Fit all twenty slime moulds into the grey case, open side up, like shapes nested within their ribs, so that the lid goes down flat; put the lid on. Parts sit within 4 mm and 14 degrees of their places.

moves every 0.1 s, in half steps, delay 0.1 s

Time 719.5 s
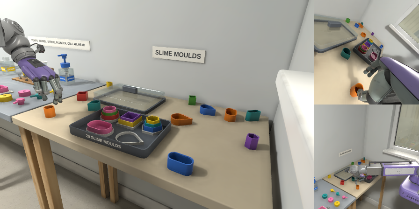C522 R413560398501600500592499462044t515518622i523577623m506577623r492531578l482532570e392508380

hold
hold
hold
R501508498
R501516498t500501500i500498500m500498500
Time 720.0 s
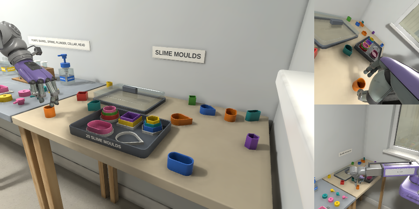C522 R411562398500600500592500462044t515518622i523577623m506577623r492531578l482532570e389509381

R501522498t500505500i500495500m500495500
R501520498t500508500i500495500m500495500
R501514496499500502500t500505500i500494500m500495500
R500506497t500504500i500494500m500495500
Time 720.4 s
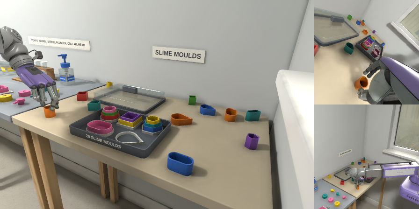C522 R411566398500600500592500462036t515522622i523573623m506573623r492531578l482532570e389513381

R501500498i500498500m500498500
R503496500t500507498i500497499m500497499r500499497l501500498
R510482498t500506498r500499496l501499496
R524462497t500505499i500497500m500497499r500499496
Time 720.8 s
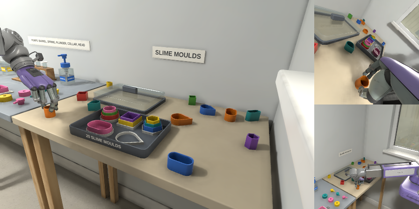C522 R411567398500600500592500462029t515525622i524569623m506569623r492531578l482532570e389513381

R555438494r500499496l501499496
R586424495r500499496
R612442493t501506498i499496499m500497499r500499496l501500498
R626466492t501507498i499495499m500496499r500499496l501500498
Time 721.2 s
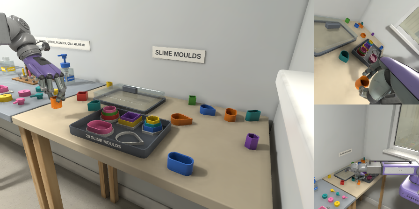C522 R421555398499600500592500462028t515526622i524569623m506569623r492530573l483531565e398504380

R634486491t501508498r500499496l501500498
R634496491m500496499l501500497
R621502491r500500496
R602506492
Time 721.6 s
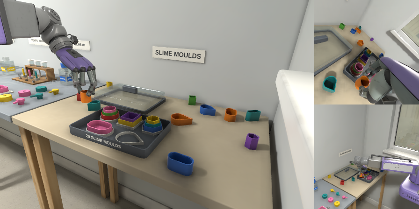C522 R448551396499600500592501462027t515526622i523568623m506568623r492529569l483531561e420500379

R571514495r500500497
R539520497
R515514497
hold
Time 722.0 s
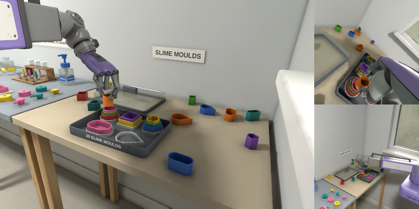C522 R463554396499600499592501462027t515526622i523568623m506568623r492529567l483531560e433503378

R501500498
hold
hold
R500500497504500498500
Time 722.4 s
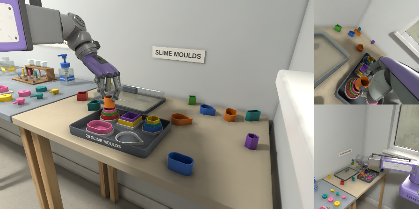C522 R463555396500600500592500462027t515526622i523568623m506568623r492529567l483531559e433504378

R497504497507500498500
R497514497
R500524497t501506499i500496500m500497500l501500500
R501530498t500502500i500499500m500499500r500500499l501500500
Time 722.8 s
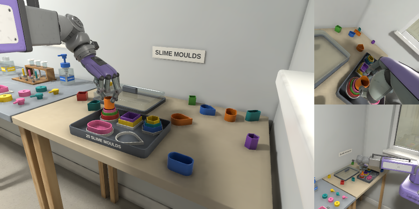C522 R463556396501600503592500462027t515526622i523568623m506568623r492529567l483531559e432505376

R501528498t500499500i500501500m500501500r500500501l500500501
R501520498r500500501l500500501
R501508498t500499500i500501500m500501500r499500500
Ri500501500m500501500r500500499
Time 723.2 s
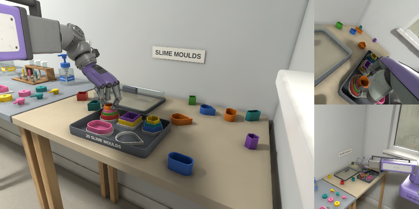C522 R463562396501600502592500462030t515525622i524570623m506569623r492529568l483531560e432510377

Rt500497500i500503500m500504500
Ri500504500m500505500
Rm500503500r500500501l500500501
Rr499500503l500500502
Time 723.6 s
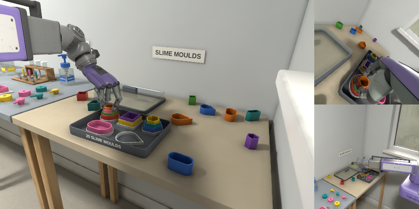C522 R463562396501600503592500462035t515522622i524572623m506573623r492529568l483531560e432510377

R504490498t500498500i500502500m500501500l500499505
R508474499t500495500i500505500m500505500r499501503l500501508
R526466501t500494500i500506500m500506500r500501503
R556470503r500501503
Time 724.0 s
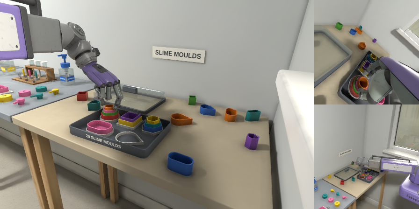C522 R464560396501600503592500462040t515520622i524576623m506575623r492529572l483530564e433508377

R590480509r500501503l500502504
R619490512r500501503l500501502
R634496513498500499500l500501502
R640498512l500500502
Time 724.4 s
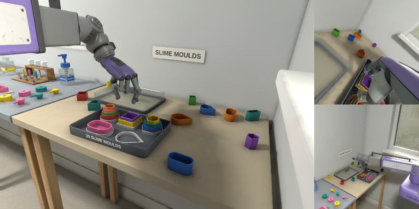C522 R480556398500600502592501462049t515516622i524580623m506580623r492531577l482532569e447504379

R640500512498498499500
R641500513
R641498513
R639498514
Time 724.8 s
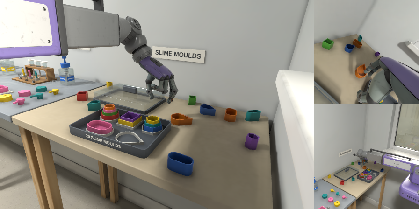C522 R509556401500600501593501463049t515515622i524580623m506580623r492531578l482532570e472504384

R639500514
R639500514500500500500
R639500514
R637500512
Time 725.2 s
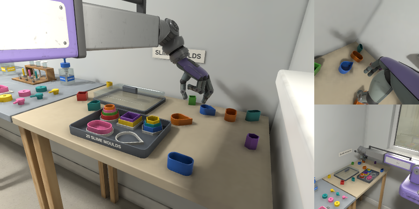C522 R538556404499600501593501463049t515515622i524580623m506580623r492531578l482532570e498504389

R627510512500498497500
R606526509
R576536507
R539536504
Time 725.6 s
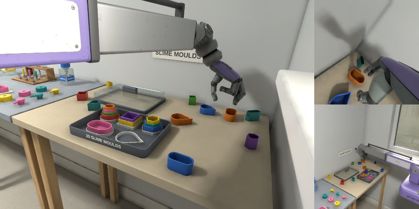C522 R564558407499600500593501463049t515515622i524580623m506580623r492531578l482532570e521507394

R513524500
R501510498
hold
hold
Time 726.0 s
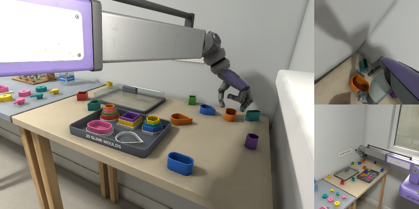C522 R569564407500600500593500463049t515515622i524580623m506580623r492531578l482532570e526512394

hold
hold
hold
R498498499
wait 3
R498506499
R498516499t500501500i500502500m500498500
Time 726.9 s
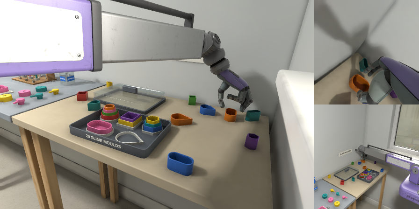C522 R569564407500600500593500463049t515515622i524580623m506580623r492531578l482532570e526512394

R500520500t500504500i500498500m500495500
R500520500t500504500i500494500m500495500
R498512499i500492500m500495500
R500504497t500502500i500493500m500495500
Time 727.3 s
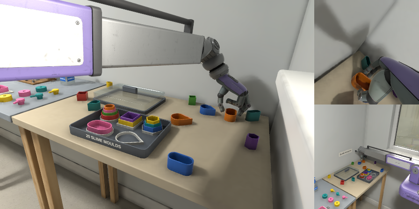C522 R569568408500600500593500463042t515519622i524577623m506575623r492531578l482532570e526515395

R500500497
R500496497t500502500
R492482493500494500500t500504500
R479460485500484500500t500504499i500495499m500498499l501500500
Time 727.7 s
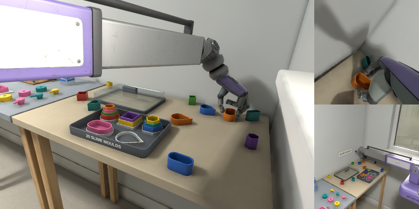C522 R569568407500600500593500464037t515519622i524572623m506572623r492531578l482532570e526516394

R453432465500464500500t500507498i499493499m500495499r500499496l501500497
R427414447500444500500l502499496
R406426432500426500500t501508498i499494499r500499496
R394450424500414500500r500499496l502499496
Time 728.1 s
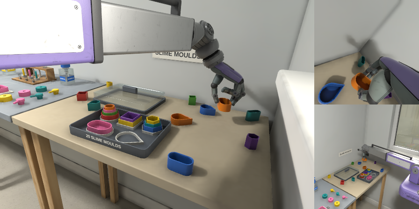C522 R557554400500600500600500494035t515520622i523570623m506570623r492530575l483531567e516505382

R389476420500410500500r500499496l501499496
R389492418502410501500t501508499r500499496
R389498418500408503500r500499496l501500497
R392498420502412501500r500499496
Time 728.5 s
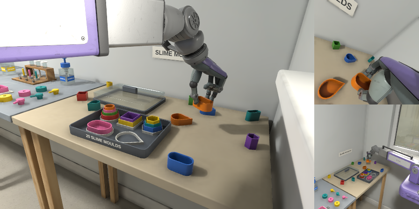C522 R534550383500600500584500555035t515520622i523569623m506570623r492529571l483530563e498500350

R407500433502424501500
R425500446500438503500r500500497l500501499
R455500467500460503500
R479500485500482503500
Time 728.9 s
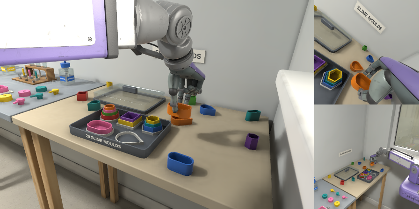C522 R516550371501600500547499588035t515520622i523569623m506570623r492528568l483531560e488500328

Rr499500498l501500500
hold
R500500500499500502500
hold
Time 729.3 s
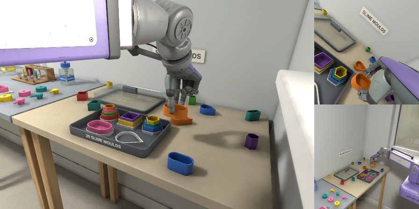C522 R515550370500600500543500590035t515520622i523569623m506570623r492528567l483531559e488500326

hold
B499503500
B495511500
R498498499 B490523500
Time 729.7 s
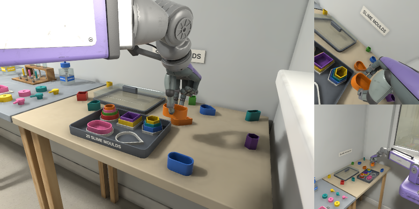C522 R514550370500600500543500590035t515520622i523569623m506570623r492528567l483531559e488500326

B485534500
B481544500
B478550500
B477553500
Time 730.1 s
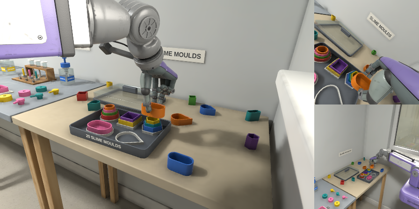C522 R497550371500600500543500590035t515520622i523569623m506570623r492528567l483531559e473500328

B477554500
B477552500
B479547500
B483539500
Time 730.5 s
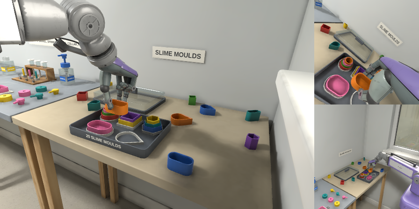C522 R471550373500600500543500590035t515520622i523569623m506570623r492528567l483531559e448500330

B487530500
B492518500
hold
hold
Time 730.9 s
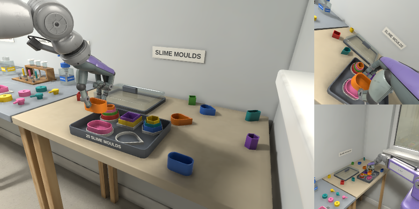C522 R459550374500600500543500590035t515520622i523569623m506570623r492528567l483531559e433500331

hold
Rt502509499i500496500r500501498
hold
hold
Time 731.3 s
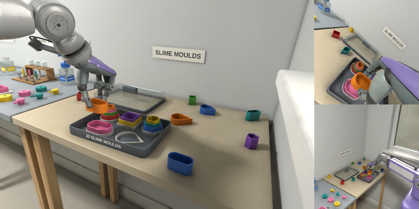C522 R460550374500600500543500590035t515520622i524570623m506570623r492529567l483531559e433500331

Rt501506499m500497499
Rt500504499i500496499m500498499r500501500l500500502
Rt500503499i500497499m500499499r499501502l500500504
Rr499501503l500501505
Rr500500504l500501505
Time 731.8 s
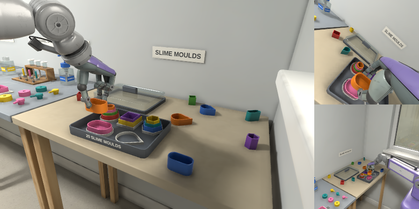C522 R460550374500600500543500590035t516519622i524570623m506570623r492530568l483531560e433500331

R501502498t501509499i499496500m500497500r500500501l501501503
R504506498t501510498r500500497l501500500
R504522498i499495499r500499496l501500497
R505542497t500506499r500499496
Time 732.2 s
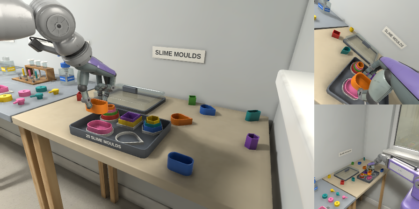C522 R460551374500600500543500590035t516520622i524570623m506570623r492530571l483531564e433501331

R503546497t500504499i500495499l501500499
R500536497i500496500m500497499r500500499l501500501
R498522499t500507499i500496500l501500502
Rt500508499l501500501
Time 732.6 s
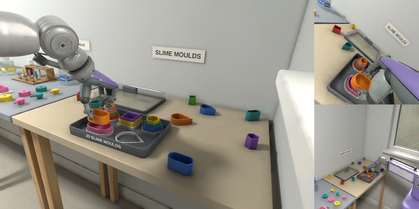C522 R461559374500600500543500590035t515519622i524570623m506570623r492529568l483531561e434507331

Rt500506499
Rt501505499i499497499m500498499l500500501
Rt501504499r499500500l500500502
R501498498t501503500m500499500r499501502l500500504
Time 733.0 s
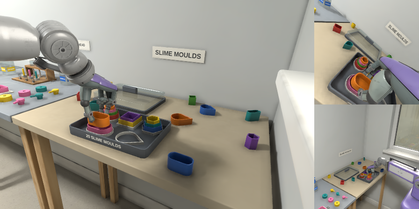C522 R461561374500600500543500590035t515519622i524570623m506570623r492529569l483531561e434508331

R502500501499498504500t501506499m500498500
R503504503499498507500t501510498i500495499m500497499r500500499l501501501
R503514503i500495500r500499496l501500498
R500522500t500506499i500497500m500498499r500500497l501500499
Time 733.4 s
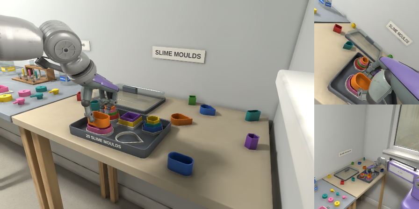C522 R461561374497600499542502591035t516519622i524570623m506570623r492530571l482531564e436508331

R498522499t500501500i499499500m500499500r500500501l500500501
R498518499t500499500i499500499m500500501
R500510500t500498500i500501499m500501500
Ri500501500m500501500l500500501
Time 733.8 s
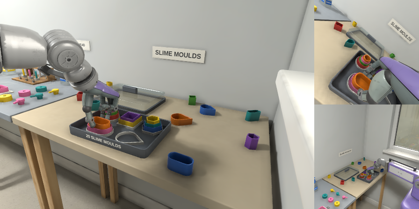C522 R461565375496600499542502591036t515519622i524570623m506570623r492530571l482531563e436512332

R498500499t500499500i500502500m500502500
Rt500497500i500503500m500504500
Rm500503500
Rt500499500i500503500m500503500r500501501l500500501
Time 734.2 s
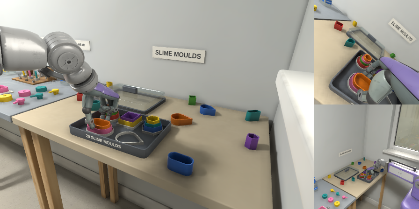C522 R461566375497600499542502591040t515517622i524572623m506573623r492530572l482531564e436512332

Rt500501500i500503500m500503500r500501503l500501502
R501486498503500500500t500499500i500506500m500506500l500501502
R503468500t500495500i500509500m500509499r499501504l500501505
R519458506501498498500t500493500i500510500m500509499l500501505
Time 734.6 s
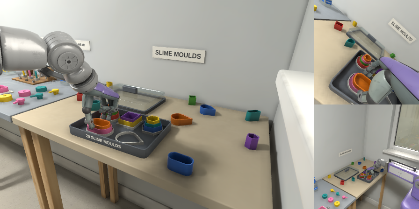C522 R461565375497600500542502591046t515516622i524577623m506577623r492531574l482531565e436512331

R544460514501496498500t500494500m500506500l500501502
R576472525501494498500r500500501l500501502
R605486535501492498500
R624496543498492499500
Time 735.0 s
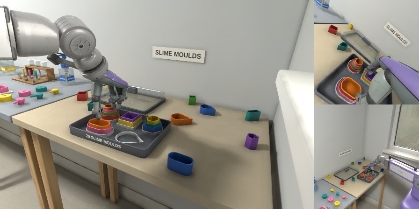C522 R469558378497600501540500592062t515509622i524586623m507586623r491531577l481532569e444506334

R631498544500492497500
R631500544500490497500l501500501
R631500544500490497500
R621510541500490497500
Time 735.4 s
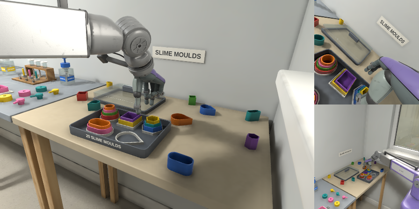C522 R496558387498600500533501594063t515509622i524587623m507587623r491531578l482532570e471506345

R608524534501492496500
R577534527501494498500
R545532515
R519520506
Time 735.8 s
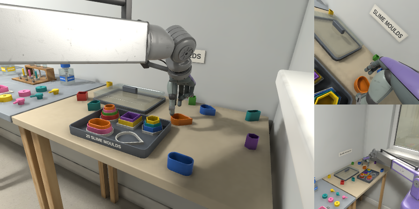C522 R518562395499600499528501596063t515509622i524587623m507587623r491531578l482532570e494510353

hold
hold
hold
R498498499
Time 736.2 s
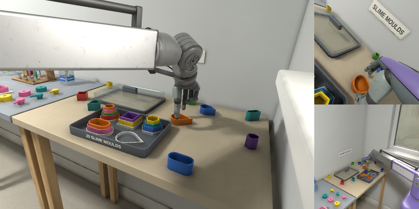C522 R521565395499600500527501596063t515509622i524587623m507587623r491531578l482532570e496512354

R498500499
R498508499
R498516499t500502500i500496500m500497500
R498520499t500505500i500493500m500495500
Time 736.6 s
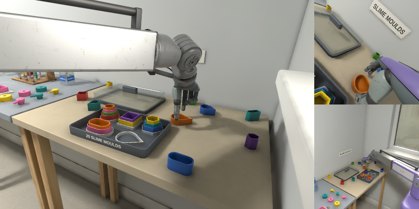C522 R521566395499600500527500596063t515509622i524587623m507587623r491531578l482532570e496513354

R498520499i500493500m500495500
R498512499i500494500m500495500
R498504499t500502500m500495500
R498500499t500502500
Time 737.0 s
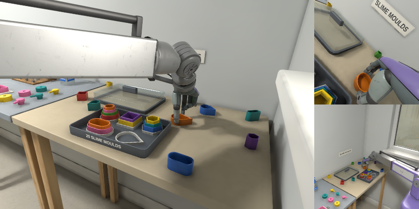C522 R521570396499600500527500596051t515513622i524578623m507580623r491531578l482532570e496517354

R498494499t500503500
R495478496t500501500
R486454488501502498500t500505499i499497500m500496499r500499497l501500499
R465426470501504498500t500507499i499496500m500495499r500499496l501499496
